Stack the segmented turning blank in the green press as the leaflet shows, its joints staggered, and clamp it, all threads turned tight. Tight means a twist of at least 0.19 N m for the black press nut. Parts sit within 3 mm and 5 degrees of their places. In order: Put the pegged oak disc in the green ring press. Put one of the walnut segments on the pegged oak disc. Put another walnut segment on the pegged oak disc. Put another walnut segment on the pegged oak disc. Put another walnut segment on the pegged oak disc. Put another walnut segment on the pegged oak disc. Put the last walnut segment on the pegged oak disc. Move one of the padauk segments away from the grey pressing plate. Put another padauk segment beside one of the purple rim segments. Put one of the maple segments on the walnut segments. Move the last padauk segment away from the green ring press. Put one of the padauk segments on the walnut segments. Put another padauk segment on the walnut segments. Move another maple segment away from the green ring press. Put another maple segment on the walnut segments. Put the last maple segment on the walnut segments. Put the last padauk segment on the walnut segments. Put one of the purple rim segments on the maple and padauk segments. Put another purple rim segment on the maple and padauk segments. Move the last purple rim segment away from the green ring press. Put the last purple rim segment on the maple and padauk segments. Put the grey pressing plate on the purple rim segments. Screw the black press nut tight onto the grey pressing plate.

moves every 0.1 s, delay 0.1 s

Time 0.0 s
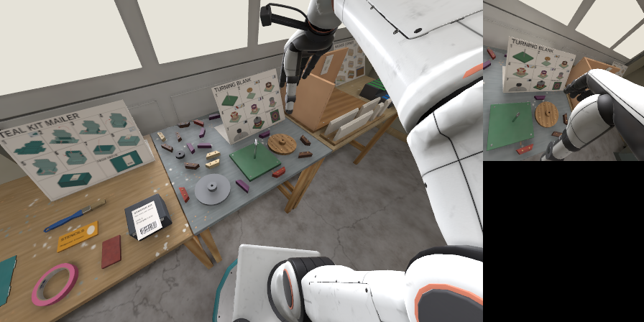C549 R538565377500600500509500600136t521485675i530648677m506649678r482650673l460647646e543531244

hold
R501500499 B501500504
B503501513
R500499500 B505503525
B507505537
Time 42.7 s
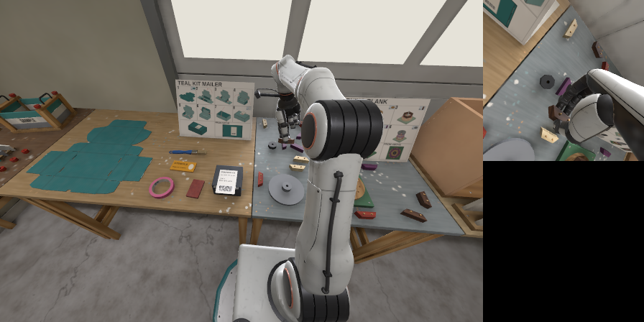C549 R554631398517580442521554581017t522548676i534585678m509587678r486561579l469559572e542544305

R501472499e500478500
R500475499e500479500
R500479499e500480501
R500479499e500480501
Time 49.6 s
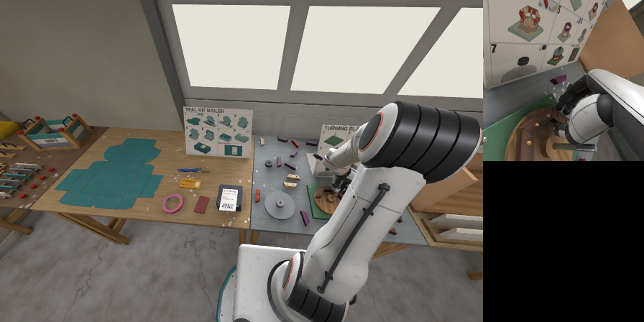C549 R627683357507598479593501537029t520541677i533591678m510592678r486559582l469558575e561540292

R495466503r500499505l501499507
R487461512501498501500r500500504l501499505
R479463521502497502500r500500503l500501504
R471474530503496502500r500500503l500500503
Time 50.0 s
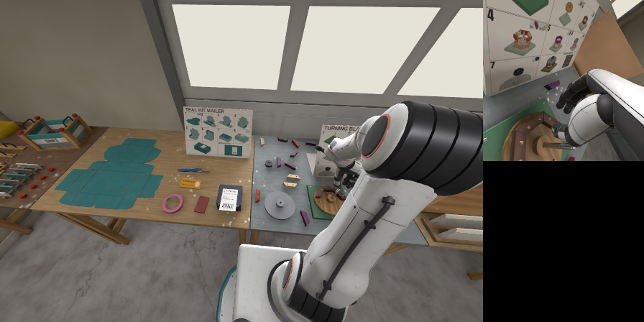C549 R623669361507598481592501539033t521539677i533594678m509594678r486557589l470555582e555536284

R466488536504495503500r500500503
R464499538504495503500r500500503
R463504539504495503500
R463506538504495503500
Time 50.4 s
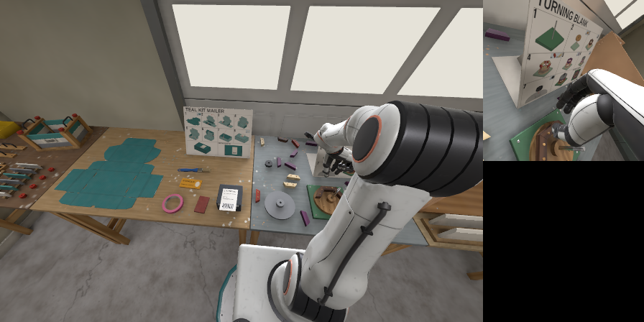C549 R609664377506599486589501545033t521539677i533594678m509594678r486557593l469556584e552537288

R463507539505494503500
R463506539505494504500
R465506537505495504500
R465506540505494504500
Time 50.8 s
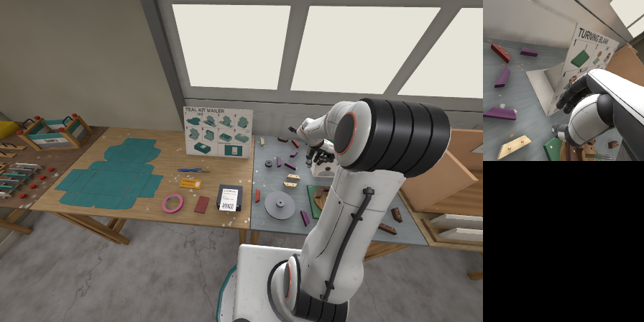C549 R592667394502600492586502552033t521539677i533594678m509594678r486558593l469556584e550540296

R467507541505494503500
R472507544506494504500
R477508546506494505500
R485508548506493505500
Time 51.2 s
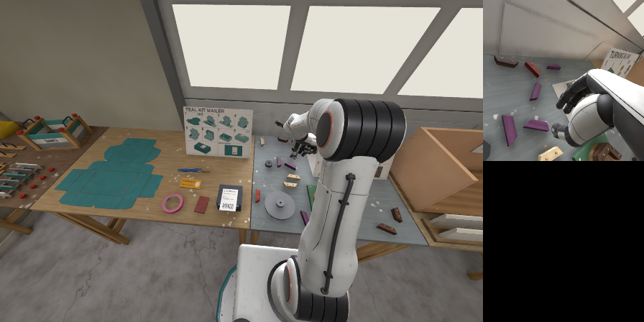C549 R579671413498600499581502559033t521539677i533594678m509594678r486558593l469556584e548546307

R491508551507492505500
R498508550507493505500
R503508551507493505500
R507509551506492505500
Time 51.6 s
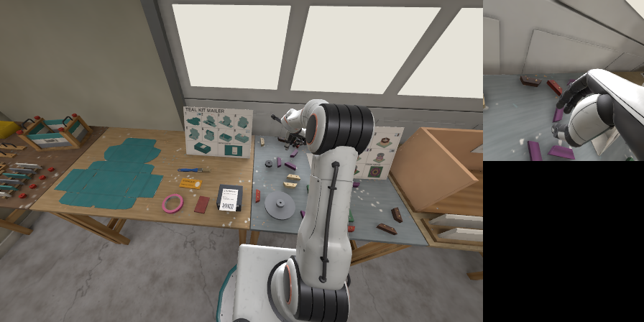C549 R575675435491599505574504568033t521539677i533594678m509594678r486558593l469556584e551557319

R508509552507492506500
R509510551507493506500
R509510550507493505500
R508511540506494504500
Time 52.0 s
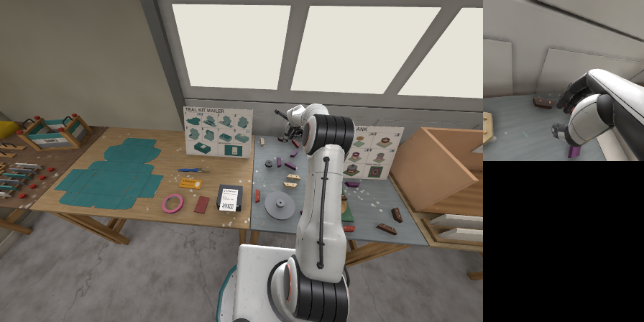C549 R577679458482598510565505576033t521539677i533594678m509594678r486558593l469556584e556575331

R506511526505497503500
R504506513504499502500
hold
hold
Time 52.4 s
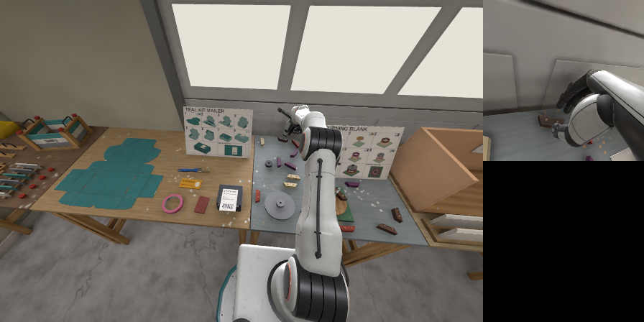C550 R578684468477597512561504579033t521539677i533594678m509594678r486558593l469556584e558583335

hold
R499511499t500498500i500502500m500502500
R498522498
R498525498
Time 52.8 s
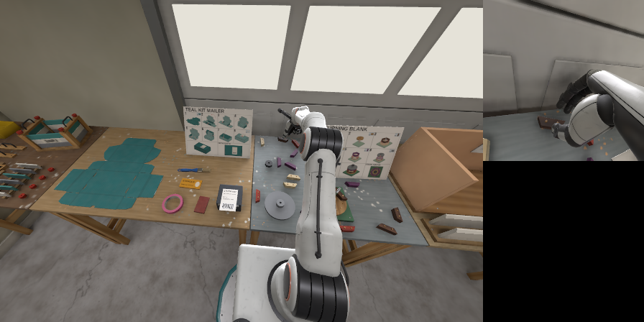C549 R578687468477596513561503579035t521538677i533595678m509595678r486558593l469556584e558585336

R499520499
R500513499
R500510499
hold
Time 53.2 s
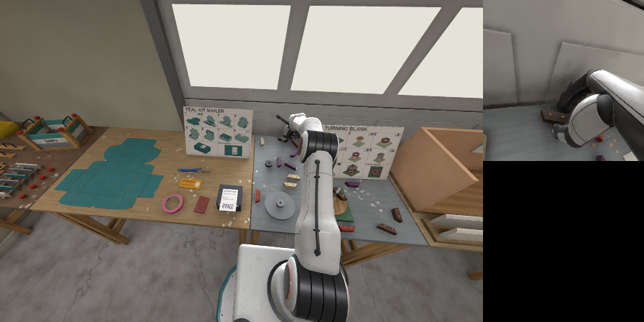C550 R578694468477596514561503579036t521537677i533596678m509595678r486558593l469556584e559588337

R500503498m500502501
hold
Rm500503501
Rm500504501
R500502498
R500500498m501504502
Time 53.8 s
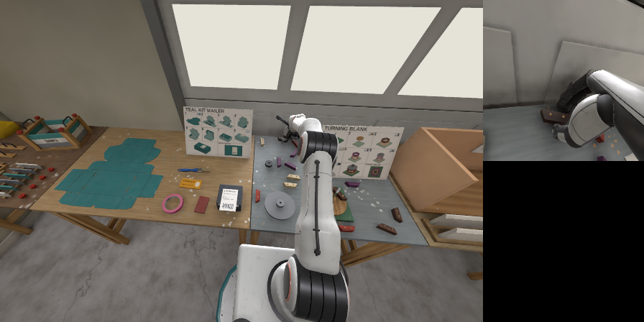C549 R578695468478596514561503579036t521537676i533596678m509594677r486558593l469556584e559588338

Rm501505502
Rm500505502
R500500499500500500500
Rm500505502
R500501498m500504502
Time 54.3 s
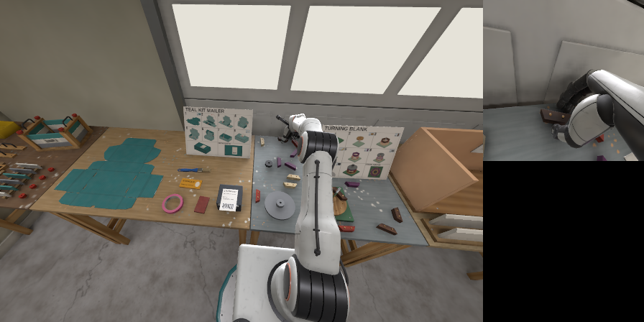C549 R578694468478597514561503579037t521537676i533596678m509596677r486558593l469556584e558588337

hold
Rt500503500i500497500m500500501
R500501499t500508500i500491500m500493501
Rt500512500i500489500m500488500
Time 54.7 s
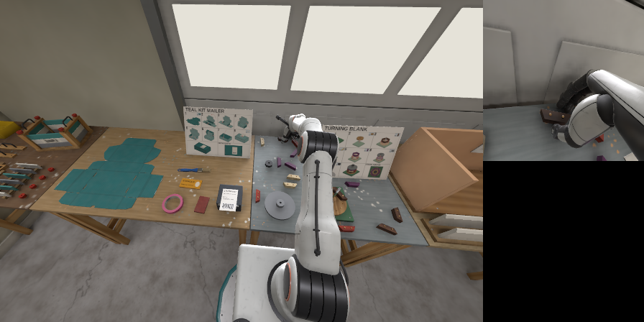C549 R578694468478597514561502579034t521539677i533594678m509596678r486558593l469556584e558588337

R499501498t500505500i500494500m500489500
Rt500504500i500496500
Rt500503499i500497499m500499499
Rt501510497i500495498m500498498r500500497l501500497
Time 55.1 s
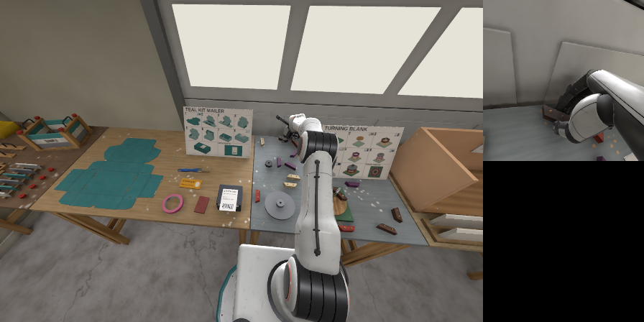C549 R578694468478597514561502579019t521545677i533585679m509586679r486558593l469556584e558588337

Rt501515495i499494497m499495497r500500496l501501496
R500498497i499493498r500500496
R500486490500503500500t501514496i499492498m499493498r500500496l501501496
R500473482500507500500r500500496
